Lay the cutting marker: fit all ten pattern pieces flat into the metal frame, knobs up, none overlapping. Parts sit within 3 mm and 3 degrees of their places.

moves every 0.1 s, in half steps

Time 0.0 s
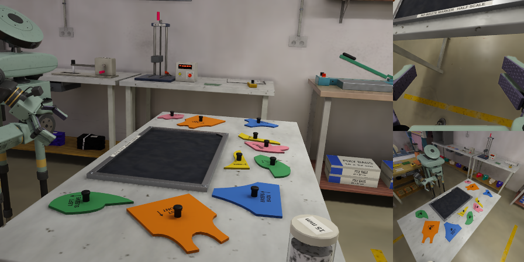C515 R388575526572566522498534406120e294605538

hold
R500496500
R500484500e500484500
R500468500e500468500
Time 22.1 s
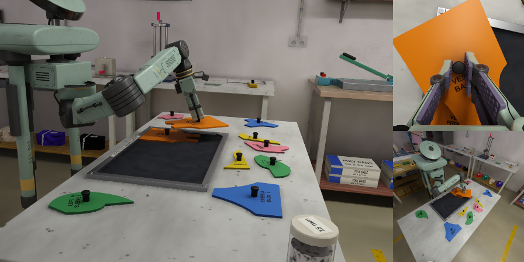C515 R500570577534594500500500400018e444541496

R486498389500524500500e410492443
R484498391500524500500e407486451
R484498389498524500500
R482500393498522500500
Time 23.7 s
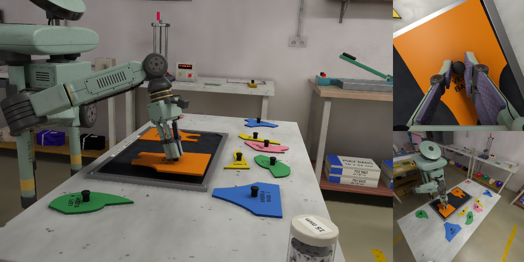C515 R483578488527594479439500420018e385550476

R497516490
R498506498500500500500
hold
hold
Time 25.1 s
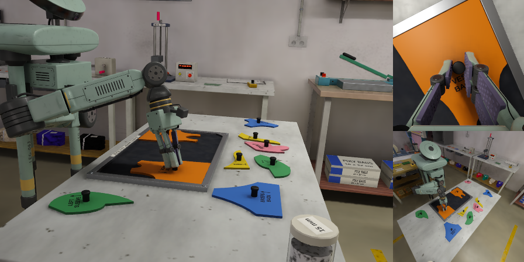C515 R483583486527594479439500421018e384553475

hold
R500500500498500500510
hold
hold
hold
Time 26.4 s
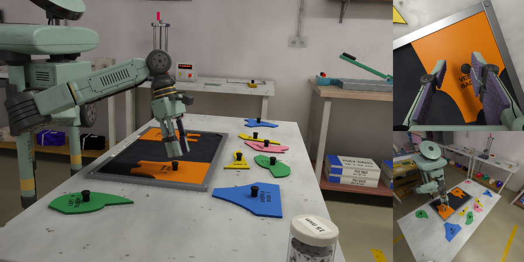C515 R488574489529594481445500416039e390549476

R579490546500458500500
R587498553500454502500
R592500555500452500500
R594502556500450500500
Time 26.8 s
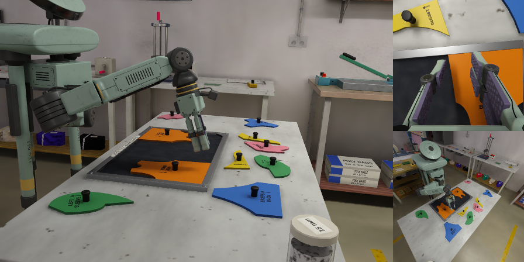C515 R506573500532594491475500403039e407548477

R592504555500450500500
R587506551500454500500
R579512546500458500500
R563518538500466500500
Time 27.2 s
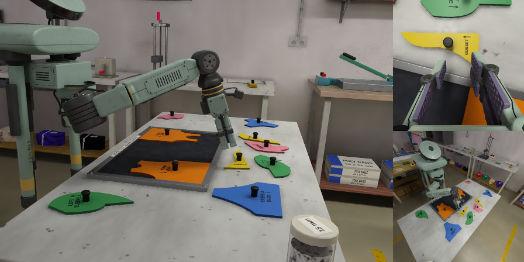C515 R524574510532595503509500400039e425550482

R544522527500476500500
R524518513500488498500
R509512505502496498500
hold
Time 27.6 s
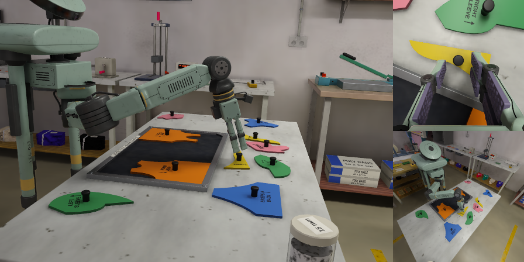C515 R530578514532595507521500402039e430552484

R500500498500500500500
hold
R500500500
R500502500
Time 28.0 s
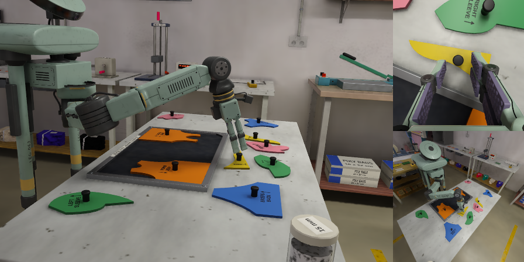C515 R530578514532595507521500402039e430552484

R502506502
R506514501
R508524503
R510530503500500500493
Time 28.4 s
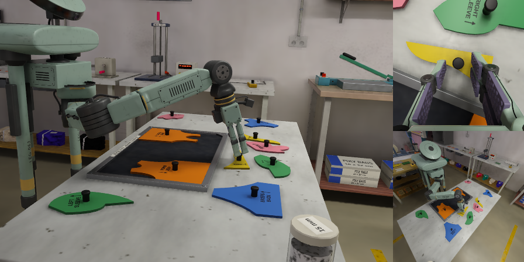C515 R532581514532595507521500402038e431553484

R510526503
R506520503
R502510502
hold
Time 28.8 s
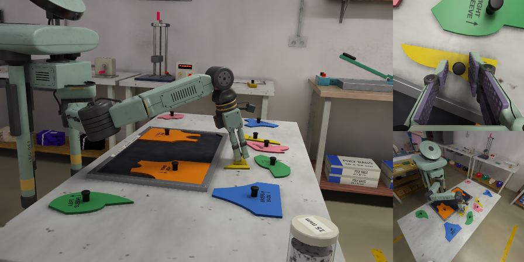C515 R533585515532595507521500402032e432555484

hold
R500500500500500500483
hold
hold
hold
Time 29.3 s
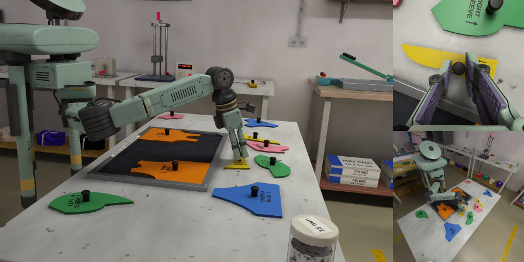C515 R533585515532595507521500402019e432555484

hold
hold
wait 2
R500492500
R498482498
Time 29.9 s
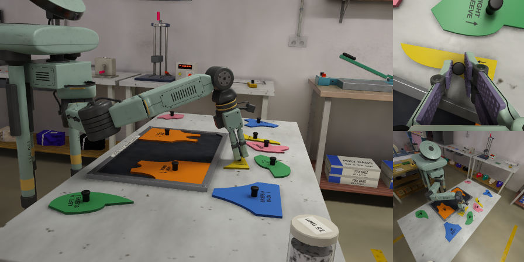C515 R533584515532595507521500402018e432555485

R485464494500508500500
R468450486500520500500e477478493
R443444477500534500500
R421450468500546500500
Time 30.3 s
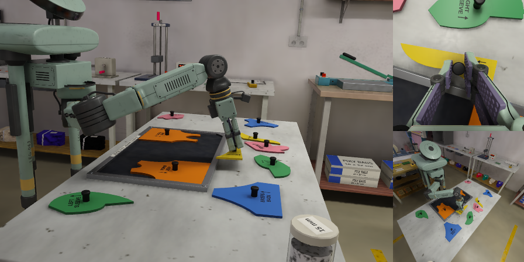C515 R526575512533595502507500400018e427551483

R404464460500558500500
R396480457500564500500
R391494455500566502500
R391498455502566502500
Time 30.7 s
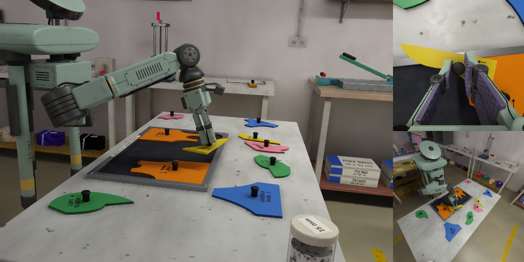C515 R505570503531594488464500407018e408545479

R391500455502566502500
R391502455500566502500
R391500453500568502500e408468508
R393500455500566502500e406456518
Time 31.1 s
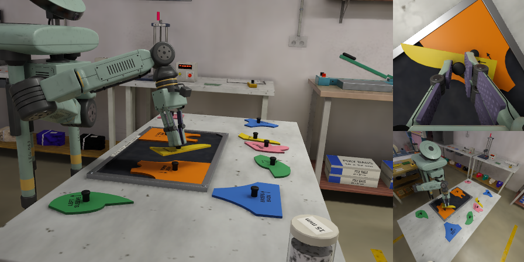C515 R482570494522594475425501434018e389540478

R393504455502566502500e408464522
R391508455502566502500
R396520457500564502500
R402530458500560502500
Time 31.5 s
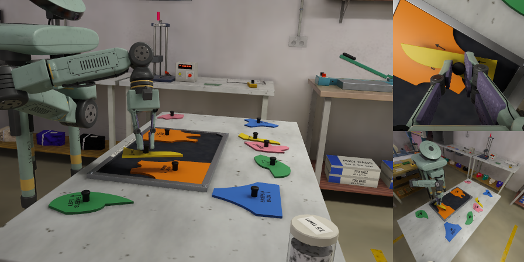C515 R460572485509595468403501476018e370535483

R423538468500548502500
R442540475500536502500
R468530486500520502500
R485518494500508500500
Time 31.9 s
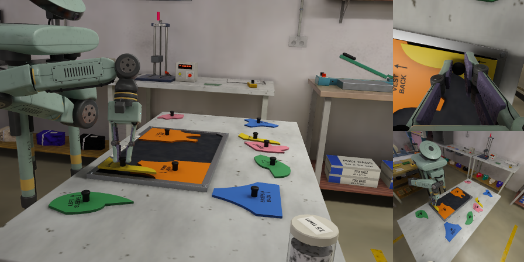C515 R447579480499595468400500502018e360537485

R498508498500502500500
hold
hold
hold
R500500500
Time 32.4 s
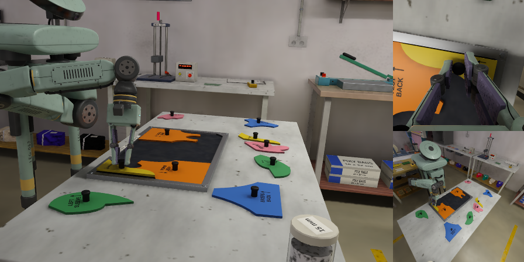C515 R447581480499595468400500503018e360537485

R498502498500498500500
R498506498
R500508500
R500510500
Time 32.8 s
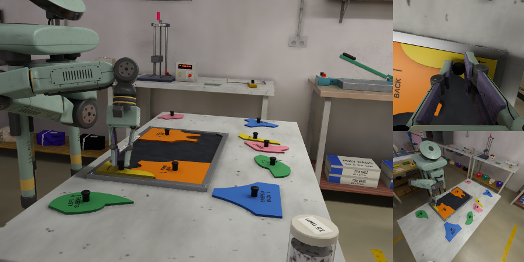C515 R447582479499595468400500502018e359538485

R500508500
R498506500
R498504500
hold
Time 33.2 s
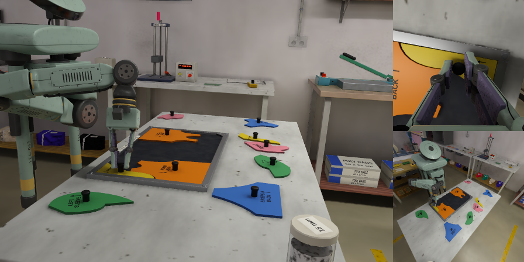C515 R447583479499595468400500502018e359539485

hold
hold
R500500500500500500510
hold
hold
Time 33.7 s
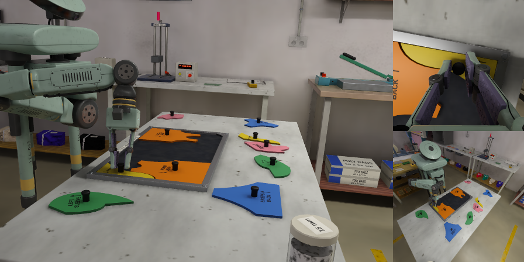C515 R447583479499595468400500502025e359539485

hold
hold
hold
R500496500500500500511
R500490500
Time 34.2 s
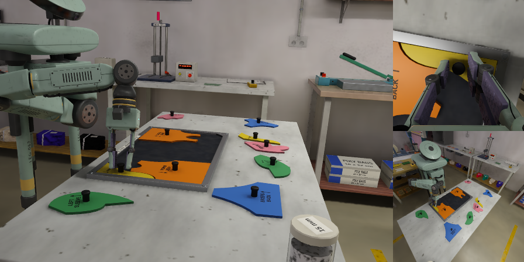C515 R447583479499595468400500502029e359539485

R504476503
R509462509
R523454525500496500500
R542456545500494500500
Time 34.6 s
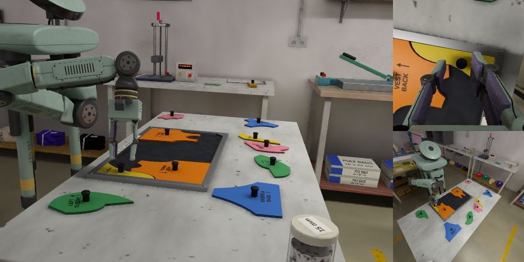C515 R448577481499595468400500502039e362535486

R561466567500492500500e579478486
R573482581500490500500e595484484
R576494591500488500500e607490486
R573500594500488500500e604486495
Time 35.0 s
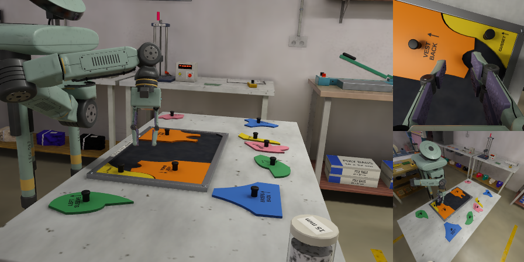C515 R463571498502595467400500495039e380530483

R569500596500488500500e601478505
R563500597502488500500e595474514
R559500597502486500500e591474521
R555500596502488500500e588476527
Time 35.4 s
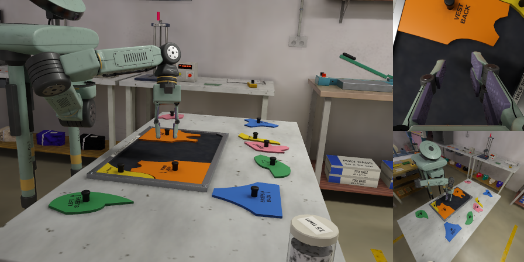C515 R477571518504595468401499485039e402525486

R551500596500488500500e585476531
R545500599500488498500e594496528
R541500600502488498500e598512528
R537502600502488500500e591506535
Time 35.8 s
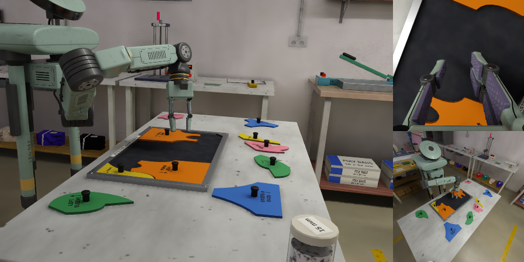C515 R487571539507595468403500477039e422523492

R533502599502486500500e579492546
R527498599502486500500e569484554
R521500600502488500500e575502551
R519500598500488498500e581518552
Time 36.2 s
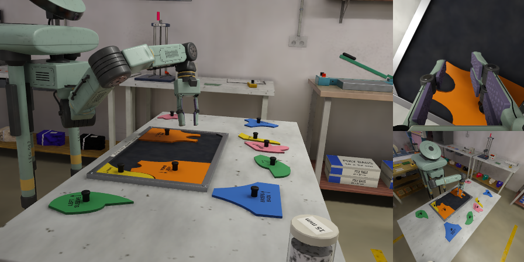C515 R493571560509595470405499468039e438522503

R515500603500488498500e576512559
R509500602502488500500
R503500602502488500500
R499500603502488500500
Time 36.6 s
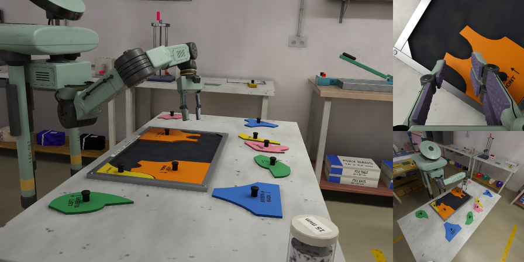C515 R495571579512595471408499461039e452522517

R495500605500488500500
R489500604500488500500e542496577
R485500605502488500500
R481500603502488500500e540512579
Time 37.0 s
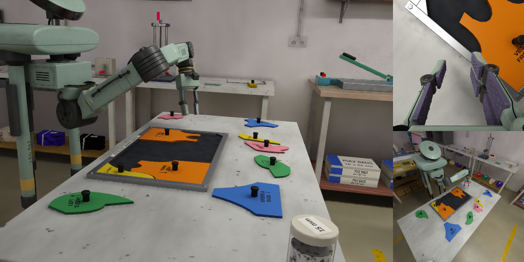C515 R493571604514595472412499452039e462520534

R477500604502488500500e543524583
R471500607502486500500e536518588
R467500607502488498500e522504594
R462500610502488498500e510498597
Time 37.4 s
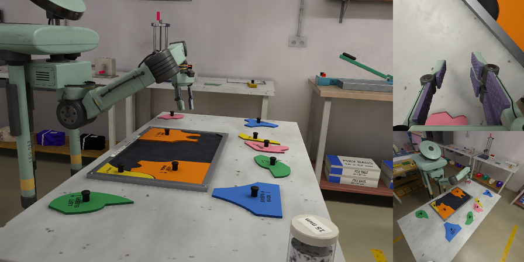C515 R488571627517595474417500445039e469523553

R459502606500488500500e505500598
R454502611502486500500
R451504607502488500500
R448512601502488500500
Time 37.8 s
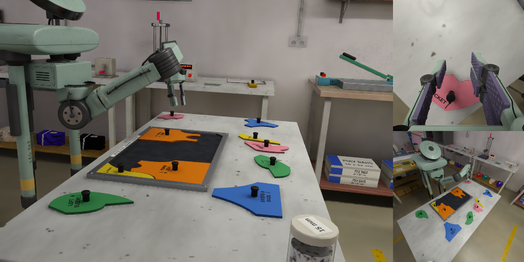C515 R480572647519595475421500438039e469523575

R453520587502490500500
R462528567502492500500
R475526543
R489520522
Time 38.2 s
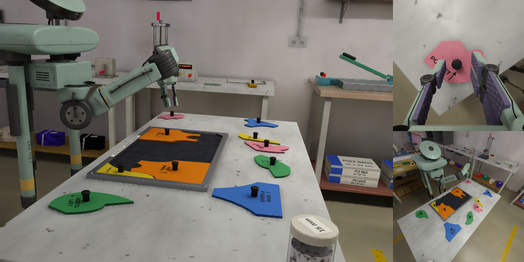C515 R470577664521595477425500433039e467526589

hold
R500504500
hold
hold
hold
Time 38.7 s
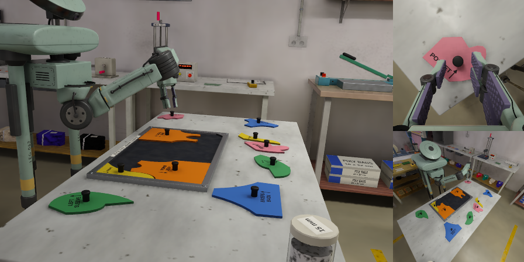C515 R470578665521595477425500433039e467526589

R502506500
R504514499
R506524497
R505530495500498500493
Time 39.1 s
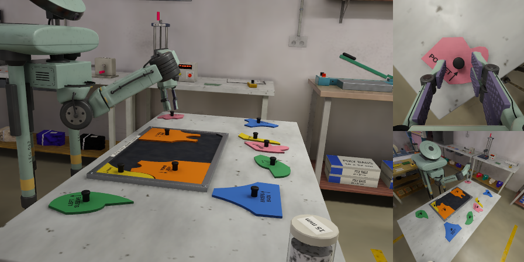C515 R471581665521595477426500433039e468527589

R505528493
R505518495
R504510498
hold
